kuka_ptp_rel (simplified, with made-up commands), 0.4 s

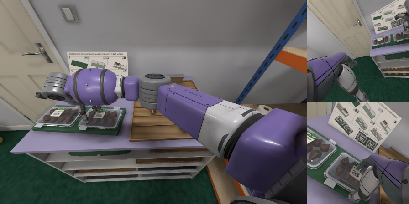R joints 105 6 -79 67 48 -96 96, 610 8 887, -14 12 -98, 76 -62 -19, 68, tips 15 6 124, 24 91 125, 6 88 125, -10 40 66. L joints 32 67 54 115 79 -113 7, 349 471 1112, 0 0 -100, -100 0 0, 96, tips 15 12 123, 21 -106 124, 4 -106 125, -13 -107 122. Torso joints 396. Base. Head -34 42. Camera 166 -47 1282, 61 -42 -68, -56 -83 0

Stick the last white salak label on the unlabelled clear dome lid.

R: PTP_REL {A1 6.84, A2 0.25, A3 -1.11, A4 1.82, A5 0.51, A6 -4.40, A7 -0.53}
R: GRIP(70.1)
R: SET_index({index_x 0.0, index_y -1.0, index_z 0.1})
L: PTP_REL {A1 -0.06, A2 -0.09, A3 -0.02, A4 0.04, A5 -0.07, A6 0.02, A7 -0.04}
